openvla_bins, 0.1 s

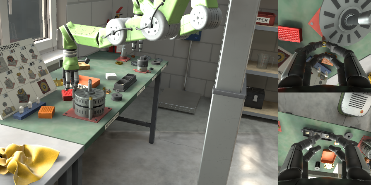R -9 -245 1685, -7 93 36, -8 35 -93, 23, tips 18 -19 146, 18 20 147, -18 19 146, -18 -19 147. L -315 -23 1401, -7 93 36, 42 35 -83, 6, tips 18 10 145, 18 -13 146, -18 -4 145, -18 5 145. Base. Camera 614, 8 -93 -36

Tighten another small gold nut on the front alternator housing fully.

128 128 128 128 128 128 47 128 128 128 128 128 128 128 128 128 128 128 128 128 127 130 124 165 141 0 128 128 128 128 128 128 128 128 128 128 128 128 128 128 128
